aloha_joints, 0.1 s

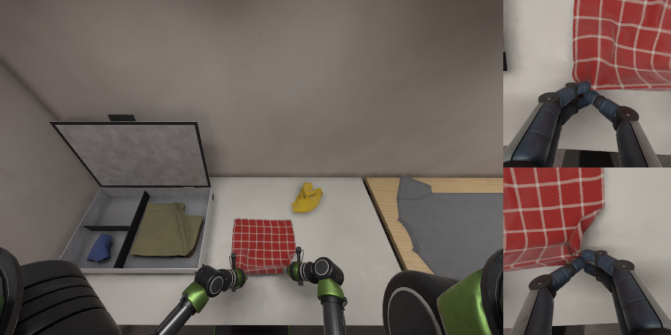R joints 12 -35 112 42 -80 64, 261 -179 60, 20 0 -98, 0 -100 0, 0, tips 0 -11 145, 12 1 146, -12 1 146. L joints -37 -35 112 34 -48 106, 239 64 59, 20 0 -98, 0 -100 0, 0, tips 0 4 145, 12 -4 147, -12 -1 146. Torso joints 780. Base. Head 0 52. Camera 105 1 979, 62 0 -79, 0 -100 0
[-0.650, -0.605, 1.948, 0.596, -0.838, 1.857, 0.00, 0.000, 0.004, 0.145, 0.012, -0.004, 0.147, -0.012, -0.001, 0.146, 0.213, -0.613, 1.954, 0.738, -1.389, 1.125, 0.00, 0.000, -0.011, 0.145, 0.012, 0.001, 0.146, -0.012, 0.001, 0.146, 0.780, 0.000, 0.000, 0.000, 0.002, 0.906]

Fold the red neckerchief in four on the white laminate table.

[-0.637, -0.601, 1.954, 0.598, -0.854, 1.850, 0.00, 0.000, -0.010, 0.138, 0.012, 0.009, 0.141, -0.012, 0.008, 0.141, 0.213, -0.613, 1.954, 0.738, -1.389, 1.125, 0.00, 0.000, 0.001, 0.139, 0.012, -0.007, 0.142, -0.012, -0.007, 0.142, 0.780, 0.000, 0.000, 0.000, 0.002, 0.906]
